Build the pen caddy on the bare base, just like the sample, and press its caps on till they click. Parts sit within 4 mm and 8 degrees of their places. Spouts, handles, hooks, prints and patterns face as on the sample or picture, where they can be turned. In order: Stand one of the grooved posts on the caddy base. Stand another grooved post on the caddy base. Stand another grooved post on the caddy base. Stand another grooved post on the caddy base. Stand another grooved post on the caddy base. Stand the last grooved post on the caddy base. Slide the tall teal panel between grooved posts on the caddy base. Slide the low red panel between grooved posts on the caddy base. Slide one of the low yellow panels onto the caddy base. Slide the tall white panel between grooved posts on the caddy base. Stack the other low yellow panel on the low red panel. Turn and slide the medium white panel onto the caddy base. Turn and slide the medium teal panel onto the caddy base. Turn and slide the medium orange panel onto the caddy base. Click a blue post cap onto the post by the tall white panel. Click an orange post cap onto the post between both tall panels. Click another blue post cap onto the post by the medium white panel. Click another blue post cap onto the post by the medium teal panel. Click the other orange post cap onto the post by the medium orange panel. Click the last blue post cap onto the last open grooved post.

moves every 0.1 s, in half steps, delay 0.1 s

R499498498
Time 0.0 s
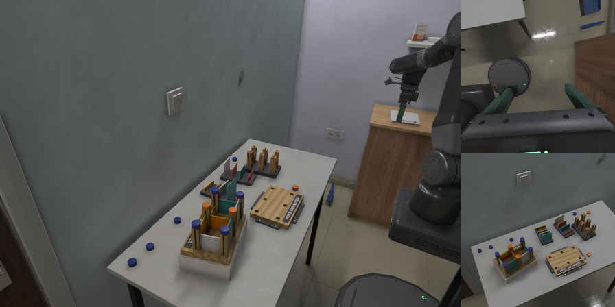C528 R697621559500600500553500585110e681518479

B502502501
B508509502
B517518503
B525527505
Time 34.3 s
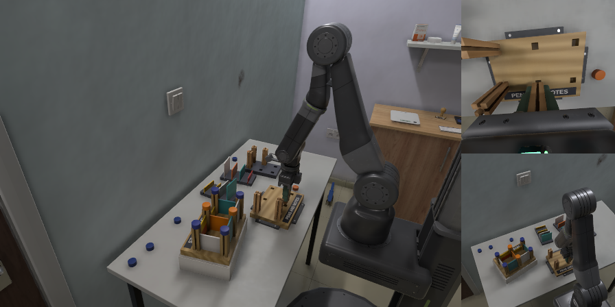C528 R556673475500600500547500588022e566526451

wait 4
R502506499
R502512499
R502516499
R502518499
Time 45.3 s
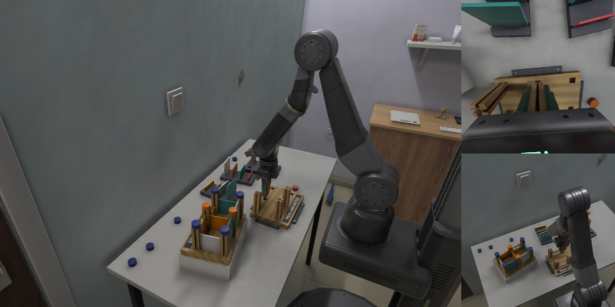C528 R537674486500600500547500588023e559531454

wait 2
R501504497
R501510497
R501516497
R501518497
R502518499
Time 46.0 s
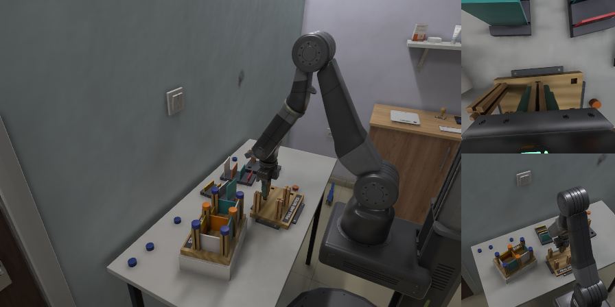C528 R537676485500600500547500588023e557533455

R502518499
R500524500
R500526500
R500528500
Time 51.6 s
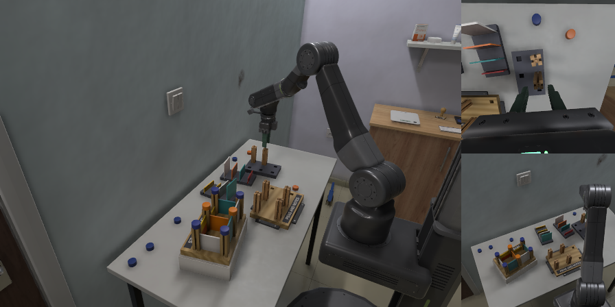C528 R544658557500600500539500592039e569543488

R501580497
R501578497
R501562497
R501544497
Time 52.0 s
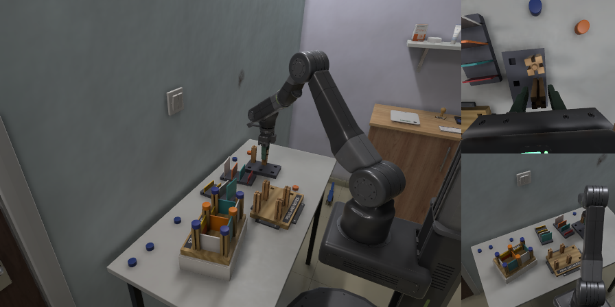C528 R544674557500600500539500592039e566550493

R501528497
R501518497
R499508498
hold
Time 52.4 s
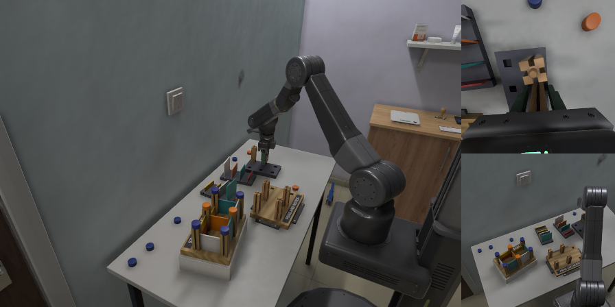C528 R544680557500600500539500592039e564554496

hold
hold
R501498497500500500460
hold
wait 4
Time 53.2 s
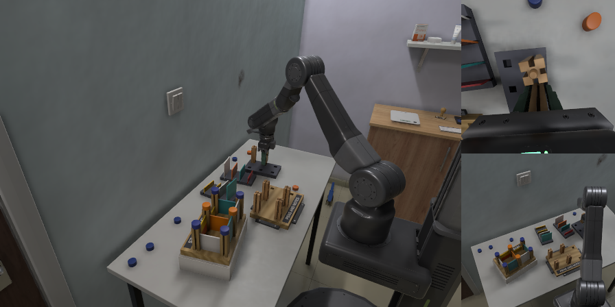C528 R544680557500600500539500592023e564554496

hold
hold
R502492499
R502482499
R501470496
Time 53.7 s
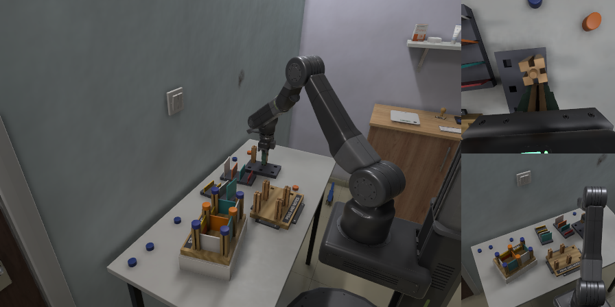C528 R544679557500600500539500592022e564553496

R502462489
R510464469
R521472444500502500500
R526478423500504500500
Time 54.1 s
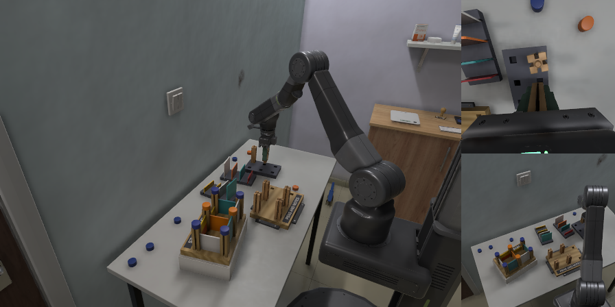C528 R545672553500600500540500592022e567546490

R531482411500504500500
R535488405500504500500
R536490403498504501500
R534492403498504501500
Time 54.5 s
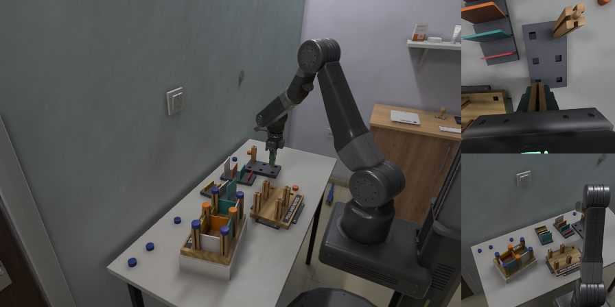C528 R551669536500600501542499591022e570538481

R534492403500504500500
R534494403
R534496403500504500500
R532500409
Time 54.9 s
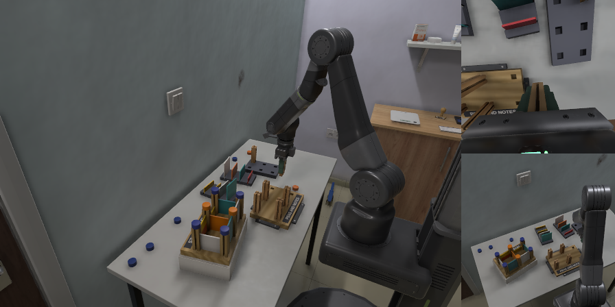C528 R560668512500600501545499589022e575528467

R531504417497504499500
R525510436
R515516459
R509520476
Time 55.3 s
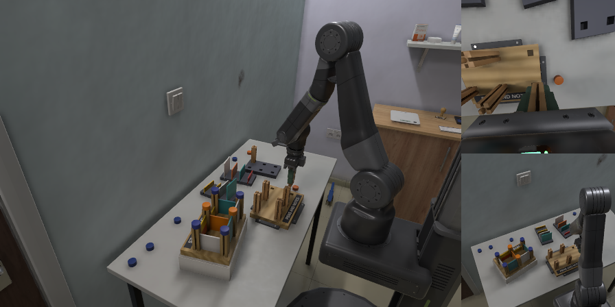C528 R565669497500600500547500588022e576526462

R503520490
R501516497
hold
hold
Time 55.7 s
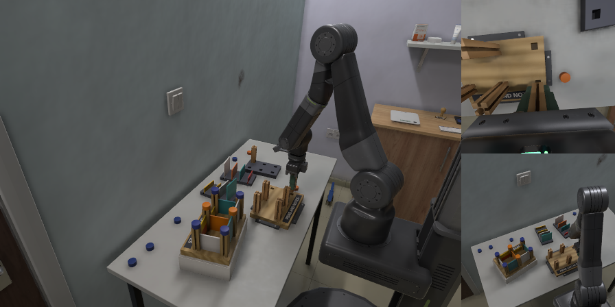C528 R566673494500600500547500588022e573528464

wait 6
R500500500
hold
hold
hold
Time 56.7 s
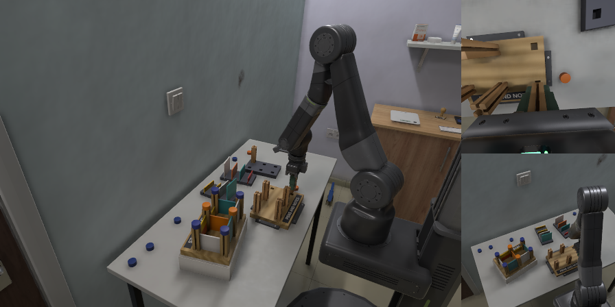C528 R566674495500600500547500588022e573528464

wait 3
R499506498
R501516497
R501520497
R500520500
R502518499
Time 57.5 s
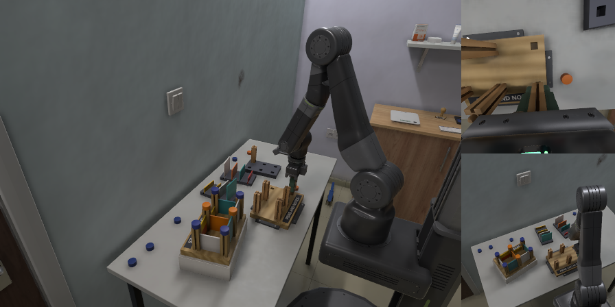C528 R566676495500600500547500588022e571530466

R502518499
R500520500
R500520500
R500520500
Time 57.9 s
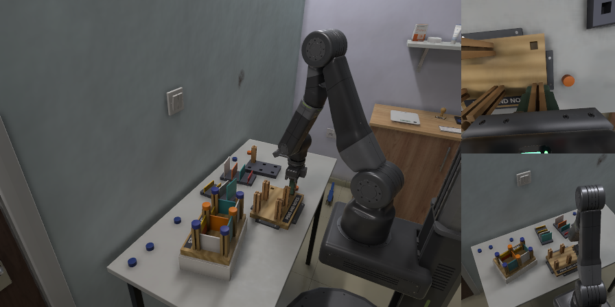C528 R566679494500600500547500588023e568532469

R500522500
R500524500
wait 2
R500518500500500500518
R500512500
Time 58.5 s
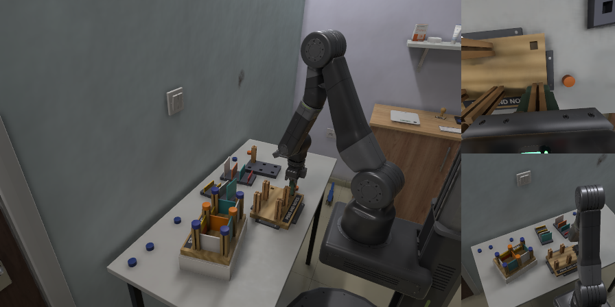C528 R566679494500600500547500588022e568532469

R500508500
R500504500
R500500500
hold
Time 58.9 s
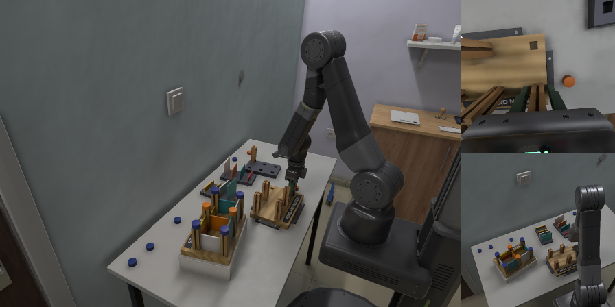C528 R566680495500600500547500588040e568532469

R502498499
R501496497
R501486497
R499472498
R502446499
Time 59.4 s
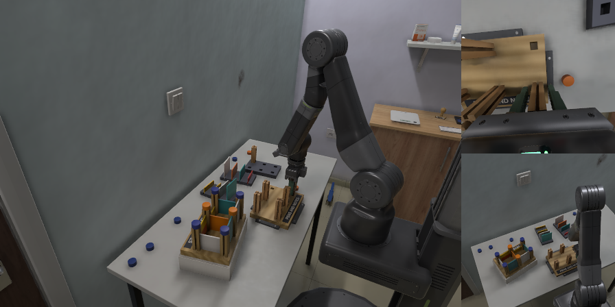C528 R566677495500600500547500588040e571530466

R502426499
R501420497
R498426501
R491444516
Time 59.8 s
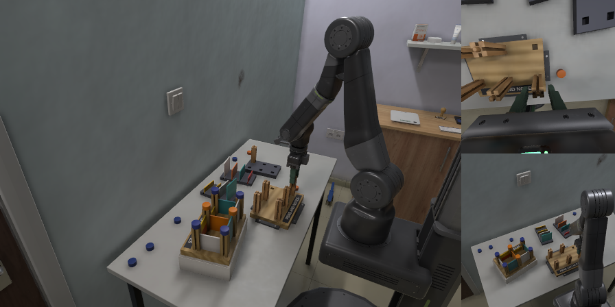C528 R566660495500600500547500588040e584521453

R484462533500498500500
R469472557500496500500
R459478578500494500500
R454484588500492500500
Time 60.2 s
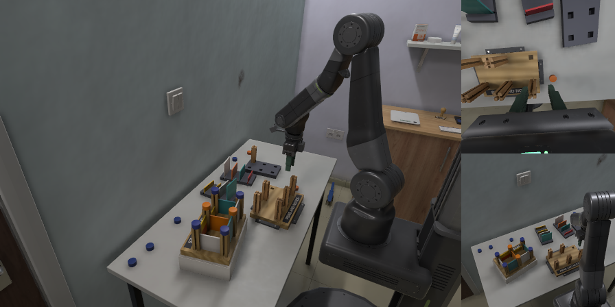C528 R560653507500600500545500590040e584521455

R453486590500492500500
R451488591502492499500
R451490591502492499500
R453490590501492502500
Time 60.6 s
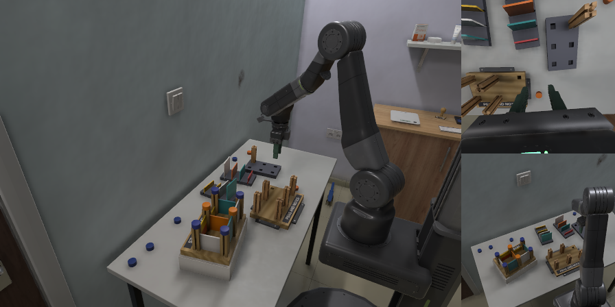C528 R550651525500600500539500592040e579525464

R453490590501492502500
R453490590502492499500
R453492590502492499500
R455496585501492502500
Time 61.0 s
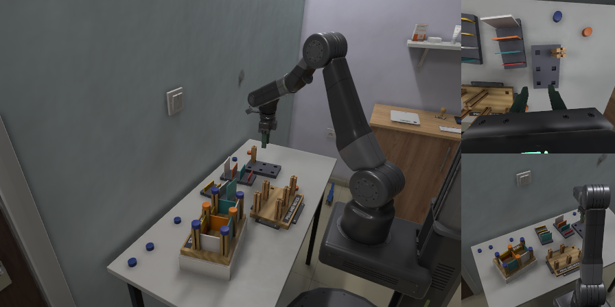C528 R540649545500600500534500594040e572534476

R459500578501492502500
R468506560
R476512542502498499500
R488514521
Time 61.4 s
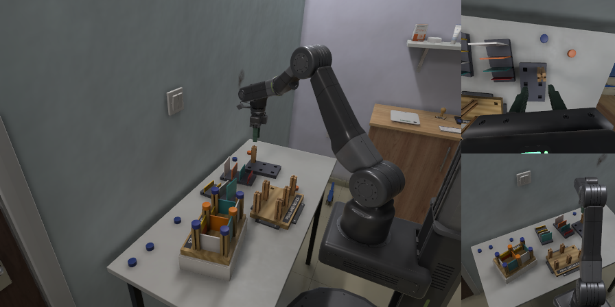C528 R531650561500600500529500596040e566544487

R498514505
R501508497
R501504497
hold
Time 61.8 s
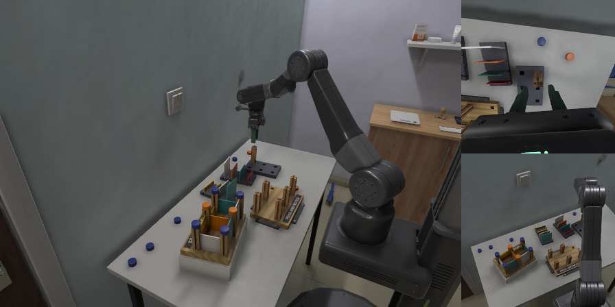C528 R530653563500600500529500596040e564548489

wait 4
R501496496
hold
hold
hold
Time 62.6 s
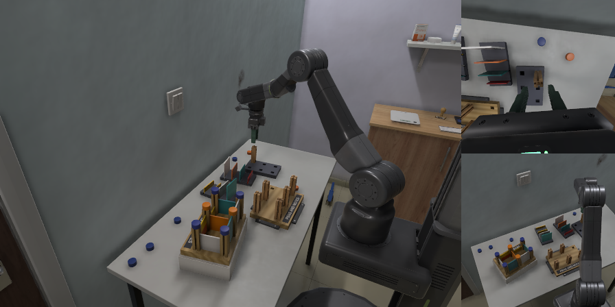C528 R530652563500600500529500596040e564548489

R501510497
R501524497
R499548498
R499568498
R501580497
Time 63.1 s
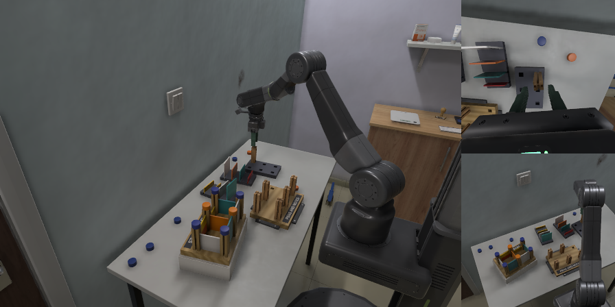C528 R530658563500600500529500596040e562550491

R501576497
R501560497
R501544497
R501530497
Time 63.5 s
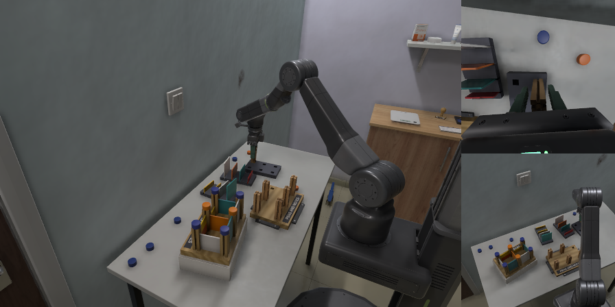C528 R530675563500600500529500596040e559558496

R501518497
R501508497
hold
hold
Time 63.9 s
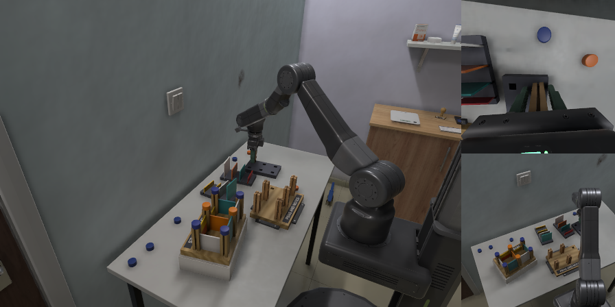C528 R530680563500600500529500596040e558561498

hold
R499498498500500500460
hold
hold
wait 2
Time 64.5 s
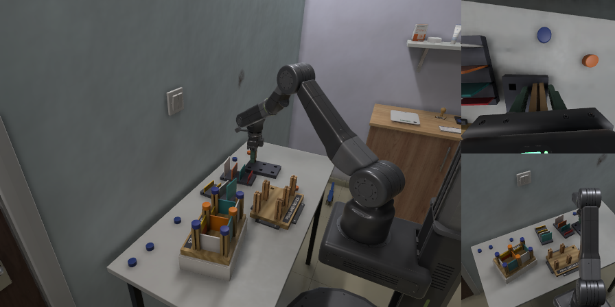C528 R530680563500600500529500596026e557561498

R501498497
R501492497
R501480497
R502468493
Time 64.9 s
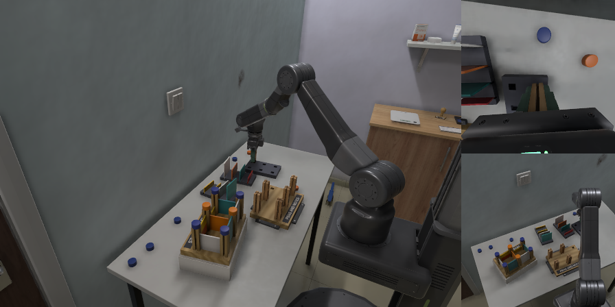C528 R530679563500600500529500596023e558560498

R505462483
R510462463500502500500
R518470437500506500500
R526478415500508500500
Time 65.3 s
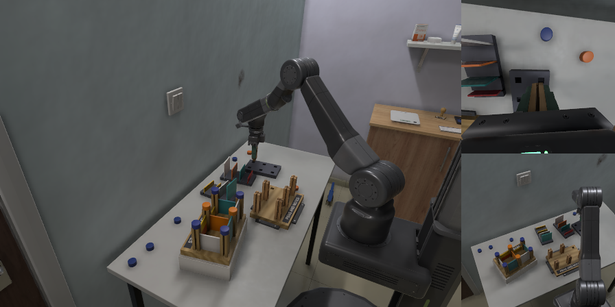C528 R531672559500600500530500595023e560554493

R527482402500510500500
R530486397498510501500
R530490397498510501500
R530492397500510500500
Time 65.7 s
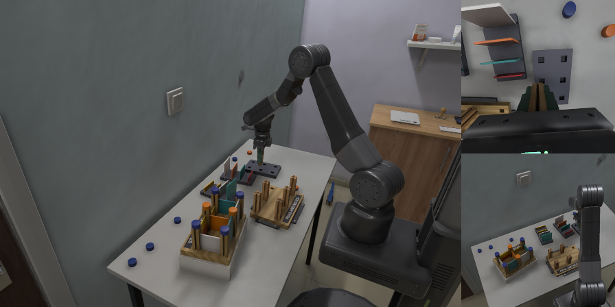C528 R538668536500600500537500593023e565539479

R530494397500510500500
R529498401499510498500
R527502408497510499500
R521508427498508501500
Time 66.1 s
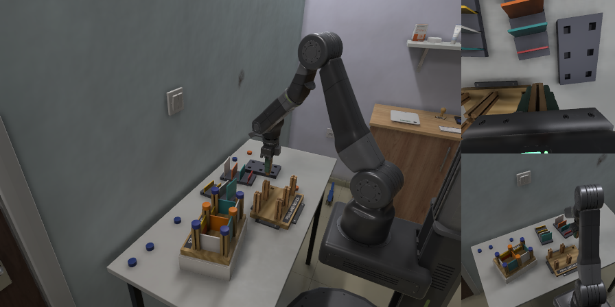C528 R544668514500600500544500590023e567531467

R516514450
R509520471
R504522486
R501516496
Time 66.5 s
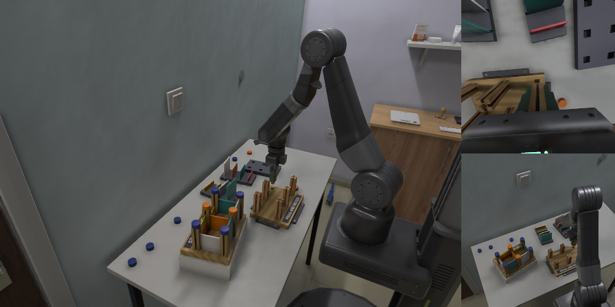C528 R547672505500600500547500588023e566532466

hold
hold
hold
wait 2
R501500502
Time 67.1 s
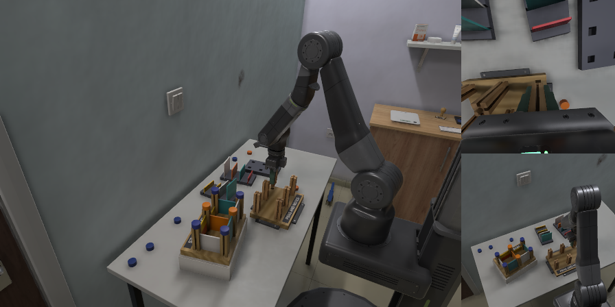C528 R547673505500600500547500588023e565532466

hold
hold
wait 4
R499504498
R499512498
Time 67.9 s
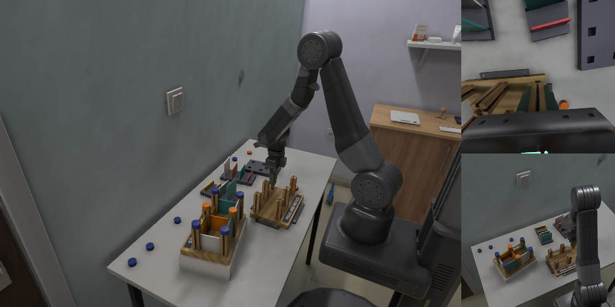C528 R547673505500600500547500588023e565532467

R499516498
R501516497
R501516497
R501516497
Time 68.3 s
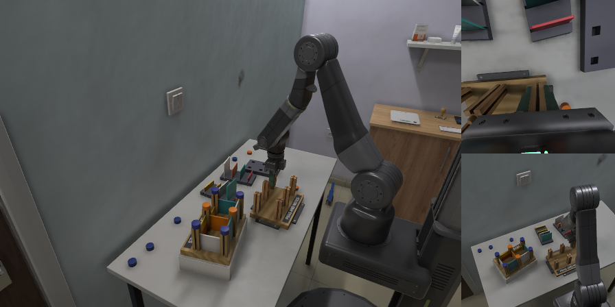C528 R547677505500600500547500588023e563535469

R501518497
R501520497
R502524499
R502526499
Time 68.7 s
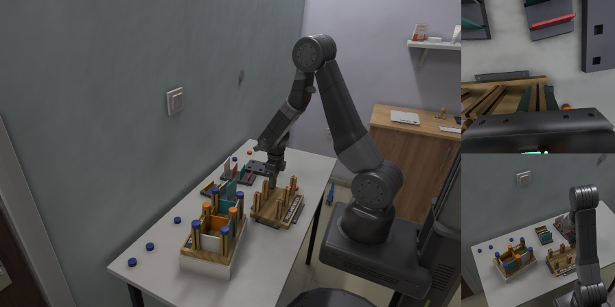C528 R547678505500600500547500588023e561536470

R501526497
R501524497
hold
hold
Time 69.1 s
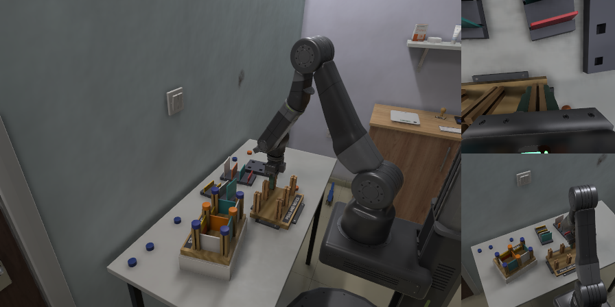C528 R547679505500600500547500588023e561536470

hold
R501518497500502500513
R501512497
R501508497
R501504497
R500502500
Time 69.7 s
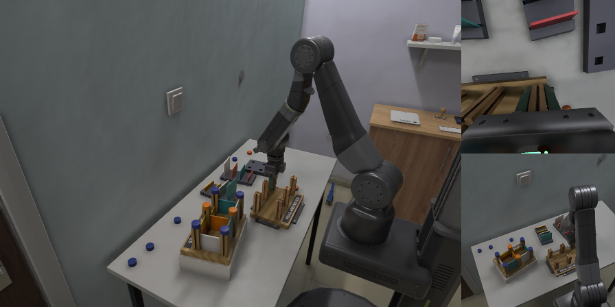C528 R547680505500600500547500588036e561536470

R502498499
hold
R501496497
R499484498
R500468500
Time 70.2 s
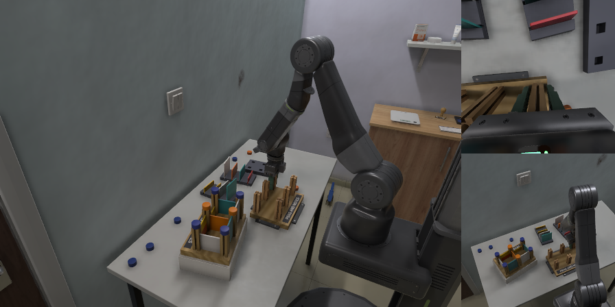C528 R547678505500600500547500588036e562535469

R502442499
R501420497
R501418497
R499428498500498500500
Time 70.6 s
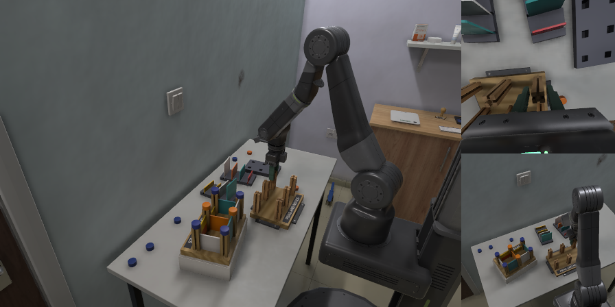C528 R547665505500600500547500588036e569529463

R485448494500488500500
R471468489500478500500
R464482487500470500500
R464490487500466500500
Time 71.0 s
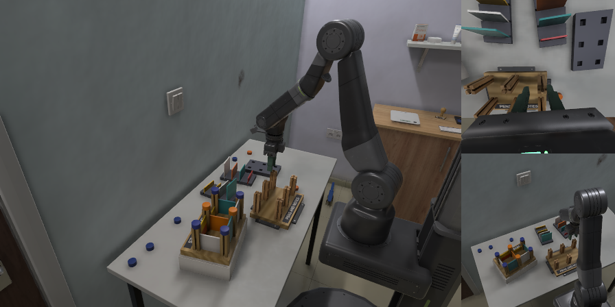C528 R541655503500600500534500594036e574524455

R466494488500464500500
R464494489500462500500
R464494487500462500500
R464496487500462500500
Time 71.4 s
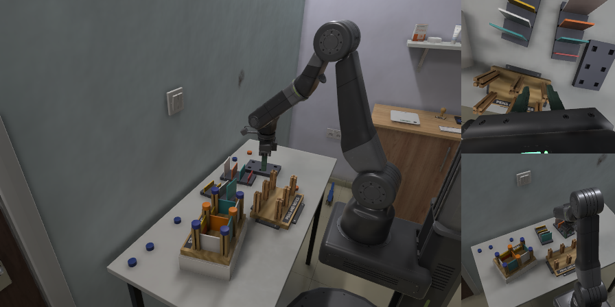C528 R533654501500600500506500600036e571525453

R464498487500462500500
R466498486500464500500
R466498486500464500500
R466498488500462500500
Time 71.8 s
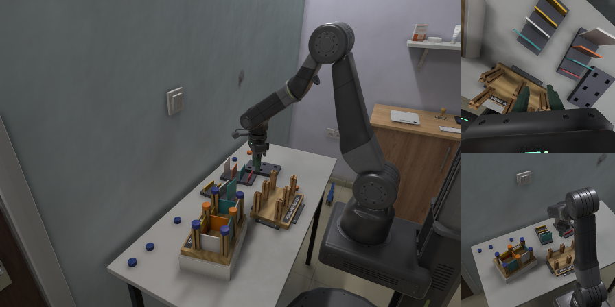C528 R526653498500600500481500598036e568526452

R464498489500462500500
R464498487498464501500
R464498487499464503500
R466500486501462502500
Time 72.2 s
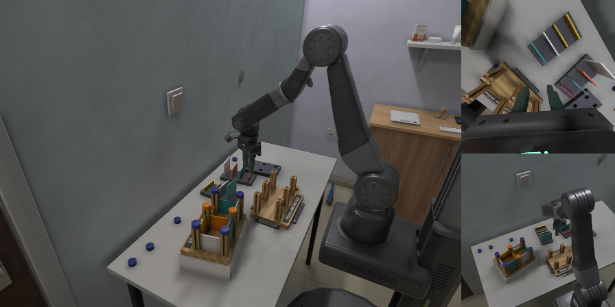C528 R518653496500600500454500589036e564527452

R466500488500462500500
R464502487500464500500
R464502487500464500500
R466504488500462500500
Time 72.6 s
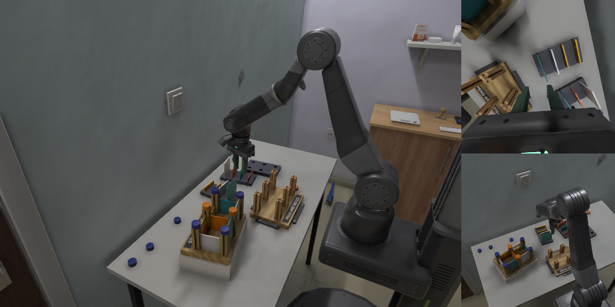C528 R509654493500600500428500569036e559530450

R466510488501466502500
R471516489501472502500
R481516494500484500500
R495516498
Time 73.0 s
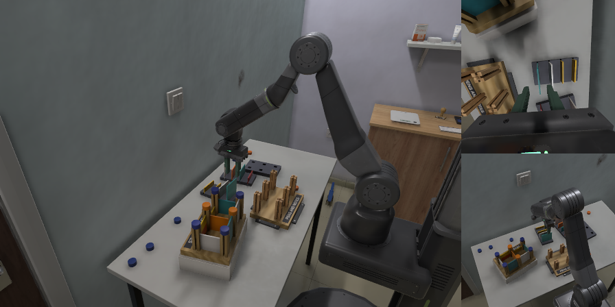C528 R502656491500600500415500553036e555532450

R502510499
R502504499
hold
hold
